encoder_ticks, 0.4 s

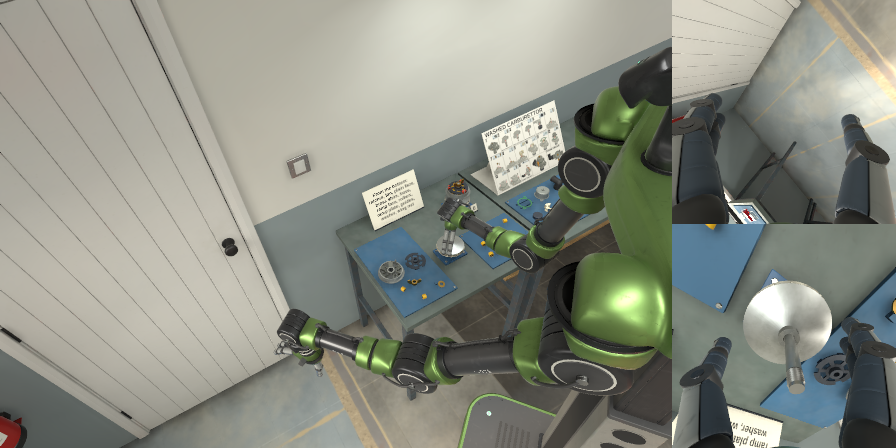R joints 32 7 76 -34 -63 -114, 445 -507 901, 1 3 -100, -5 100 3, 124, tips 0 -70 147, 12 70 148, -12 71 147. L joints 0 38 50 0 -99 0, 727 220 1018, 48 0 -88, -88 0 -48, 126, tips 0 75 145, 12 -74 147, -12 -74 147. Torso joints 833. Base. Camera 211 614 2184, 40 -58 -71, -89 -43 -15
2412,2128,2912,1657,1334,754,124,0,-70,147,12,70,148,-12,71,147,2048,2475,2620,2048,920,2049,126,0,75,145,12,-74,147,-12,-74,147,833,0,0,2048

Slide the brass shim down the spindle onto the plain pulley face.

2412,2123,2939,1664,1315,740,110,0,-63,146,12,62,147,-12,62,147,2048,2475,2620,2048,920,2049,126,0,75,145,12,-74,147,-12,-74,147,833,0,0,2048
